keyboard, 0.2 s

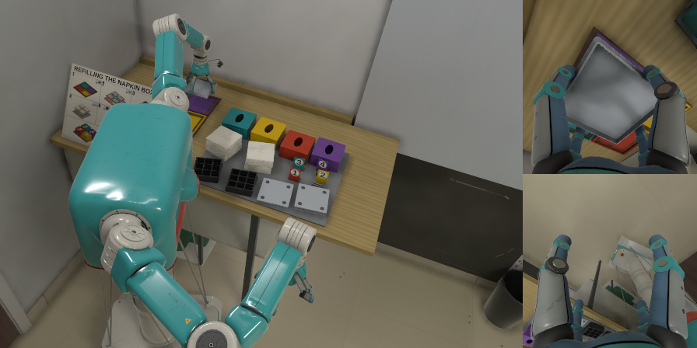R 148 965 573, 0 100 0, -92 0 40, 126, tips 0 -73 123, 73 0 123, 0 73 123, -72 0 124. L -171 1099 1645, 0 100 0, 88 0 -48, 117, tips 0 65 124, 66 0 124, 0 -65 124, -66 0 124. Base. Camera 2023, 7 70 71, 100 -9 0

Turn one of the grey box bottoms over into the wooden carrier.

L> a1 f4 w1 x15 middle 0 -1 0
